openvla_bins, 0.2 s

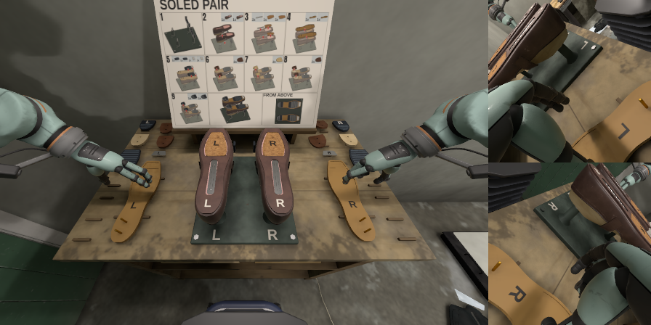R 285 47 395, 0 64 77, -100 1 0, 41, tips 14 4 98, 13 78 100, 4 37 75. L -286 49 396, 0 65 76, -100 -2 2, 81, tips 12 11 103, 17 -89 104, 3 -89 105. Base. Head 0 33. Camera 416, 0 -64 -77

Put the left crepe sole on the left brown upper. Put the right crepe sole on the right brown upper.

128 128 128 128 128 128 255 126 122 128 130 130 128 127 159 138 128 128 128 128 128 128 255 128 128 128 128 128 128 128 128 128 128 128 128 128 128
